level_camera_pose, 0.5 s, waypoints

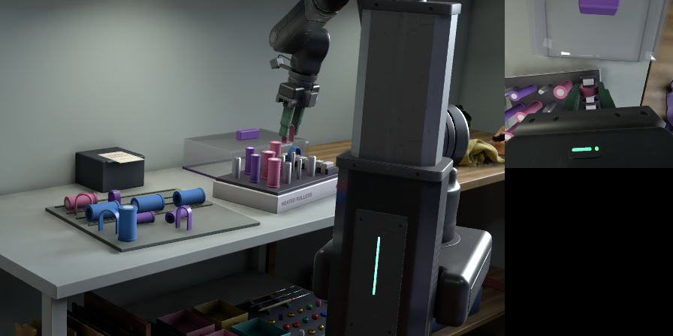R 111 384 2005, -16 98 13, 61 0 80, 33. Base. Camera 514, 1 23 97, 100 -6 0
R528596751484598513561500580033 B500500500

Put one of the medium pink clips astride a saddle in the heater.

R528597751484598513561500580001
